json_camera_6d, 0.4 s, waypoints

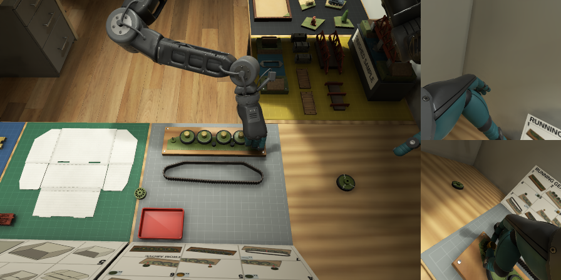R 132 4 828, 2 52 86, 23 83 -51, 6, tips 18 32 107, 18 61 108, 7 45 70, -11 42 62. L 343 48 402, -50 83 25, -65 -56 52, 96, tips 15 12 123, 21 -106 124, 4 -106 125, -13 -107 122. Base. Camera 748, -2 -52 -86
{"right": {"position": [0.132, 0.004, 0.828], "rotation": [0.974, -0.202, 0.105, 0.227, 0.831, -0.508], "gripper": 0.006, "thumb": [0.018, 0.032, 0.107], "index": [0.018, 0.061, 0.108], "middle": [0.007, 0.045, 0.070], "ring": [-0.011, 0.042, 0.062]}, "left": {"position": [0.343, 0.048, 0.402], "rotation": [-0.573, -0.102, -0.813, -0.646, -0.555, 0.524], "gripper": 0.096, "thumb": [0.015, 0.012, 0.123], "index": [0.021, -0.106, 0.124], "middle": [0.004, -0.106, 0.125], "ring": [-0.013, -0.107, 0.122]}, "base": [0.000, 0.000, 0.000]}

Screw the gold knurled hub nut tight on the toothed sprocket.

{"right": {"position": [0.133, 0.004, 0.828], "rotation": [0.974, -0.202, 0.105, 0.227, 0.831, -0.507], "gripper": 0.008, "thumb": [0.009, 0.031, 0.106], "index": [0.027, 0.062, 0.108], "middle": [0.007, 0.045, 0.070], "ring": [-0.011, 0.042, 0.061]}, "left": {"position": [0.343, 0.048, 0.402], "rotation": [-0.573, -0.101, -0.813, -0.645, -0.555, 0.525], "gripper": 0.096, "thumb": [0.015, 0.012, 0.123], "index": [0.021, -0.106, 0.124], "middle": [0.004, -0.106, 0.125], "ring": [-0.013, -0.107, 0.122]}, "base": [0.000, 0.000, 0.000]}
